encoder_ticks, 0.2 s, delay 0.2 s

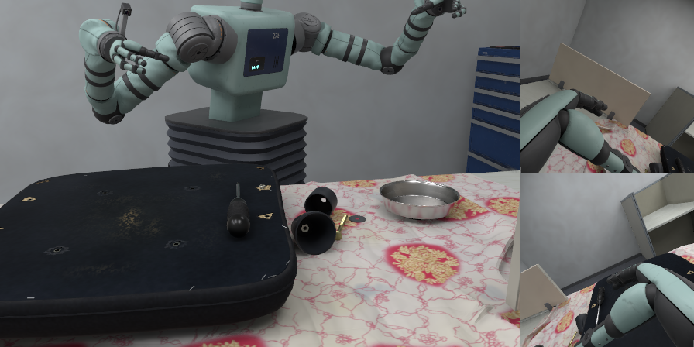R joints -35 23 85 142 110 -70 92, 233 -499 307, 86 41 -31, 41 -91 -7, 81, tips 13 -10 103, 18 89 104, 3 90 105. L joints 63 46 -14 101 -114 66 -129, 575 73 387, -12 -95 -29, -99 12 2, 81, tips 13 10 103, 18 -89 104, 3 -89 105. Torso joints 185. Camera 983 -1083 354, -61 73 -29, 77 63 -4
1648,2310,3014,3665,3304,1252,3093,81,13,-10,103,18,89,104,3,90,105,2768,2570,1887,3197,753,2800,579,81,13,10,103,18,-89,104,3,-89,105,185

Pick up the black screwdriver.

1648,2345,3011,3661,3283,1248,3088,81,13,-10,103,18,89,104,3,89,105,2769,2570,1886,3195,753,2800,579,81,13,10,103,18,-89,104,3,-89,105,185
